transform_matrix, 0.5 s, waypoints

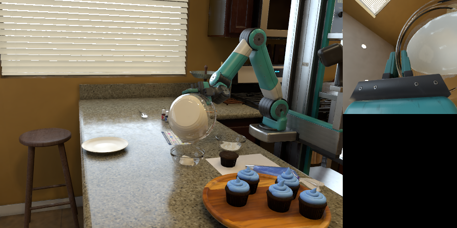R 723 32 265, 92 38 9, -7 40 -91, 11. Camera 1127 1115 473, -29 -93 -24, -96 29 3
matrix: 0.386 -0.072 0.920 0.723 -0.833 0.401 0.381 0.032 -0.396 -0.913 0.095 0.265; gripper: 0.011

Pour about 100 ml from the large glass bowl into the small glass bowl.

matrix: 0.390 -0.063 0.919 0.723 -0.825 0.420 0.379 0.033 -0.410 -0.905 0.112 0.268; gripper: 0.000
